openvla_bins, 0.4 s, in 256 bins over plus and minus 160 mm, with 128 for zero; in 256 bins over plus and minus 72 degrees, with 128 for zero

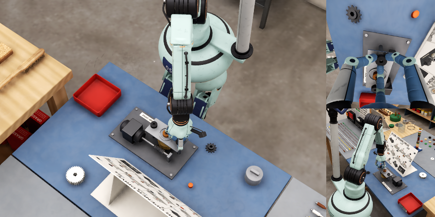R 63 123 1835, 0 55 83, -85 44 -29, 22, tips 0 -18 146, 17 11 146, -17 9 145. Base. Camera 1711, 0 -55 -84

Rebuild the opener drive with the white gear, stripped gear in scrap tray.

128 128 128 127 79 54 13 128 128 128 128 128 128 128 128 128 128 128 128
